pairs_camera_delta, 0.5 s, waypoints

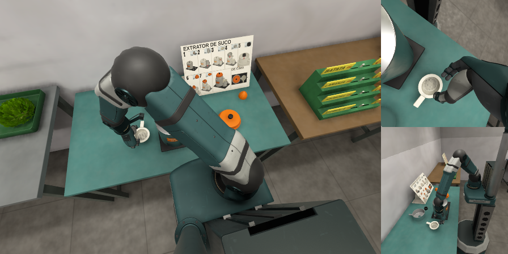R -265 36 805, -3 -18 98, 0 98 18, 46, tips 15 16 124, 21 77 125, 4 77 125. Base. Head -14 63. Camera 848, 0 -46 -89

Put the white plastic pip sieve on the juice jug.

position x=+0 y=+19 z=+20 rotation rx=-0.6 ry=-1.6 rz=-6.1 grip=-1 thumb thumb_x=+0 thumb_y=+0 thumb_z=+0 index index_x=+0 index_y=+0 index_z=+0 middle middle_x=+0 middle_y=+0 middle_z=+0 | base forward=+0 left=+0 turn_left=+0.0
